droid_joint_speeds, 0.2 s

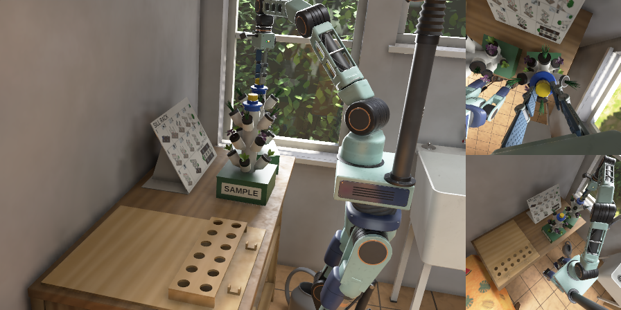R joints 28 39 -33 58 20 88 -91, 446 -418 394, 0 0 -100, 57 -82 0, 35. Torso joints 438. Base. Camera 128 1473 790, 20 -91 -36, -97 -23 5

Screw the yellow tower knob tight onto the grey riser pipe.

[-0.19, 0.09, -0.44, 0.01, 0.29, 0.06, 1.90, 0.99, 0.001, 0.000, 0.000, 0.00]
